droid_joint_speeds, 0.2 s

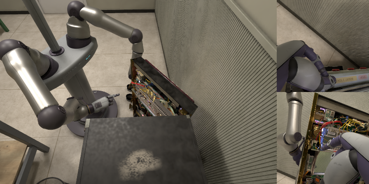R joints 25 88 128 -64 -72 -24, 352 -24 563, 11 70 -71, 68 47 57, 90, tips 27 -35 124, 28 115 137, 5 27 83, -11 24 77. L joints 23 97 86 -10 -44 79, 537 220 400, 55 -69 -47, -33 -70 63, 47, tips 30 -37 137, 22 -47 130, 5 -155 125, -21 -148 119. Camera 761 -417 1420, -26 51 -82, 88 47 1

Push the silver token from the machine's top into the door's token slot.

[0.00, 0.00, 0.00, 0.00, 0.00, 0.00, 0.15, 0.000, 0.000, 0.000, 0.000, 0.000, 0.000, 0.000, 0.000, 0.000, 0.000, 0.000, 0.000, 0.10, 0.08, -0.04, -0.24, -0.29, -0.50, 0.70, 0.000, 0.000, 0.000, 0.000, 0.000, 0.000, 0.000, 0.000, 0.000, 0.000, 0.000, 0.000]
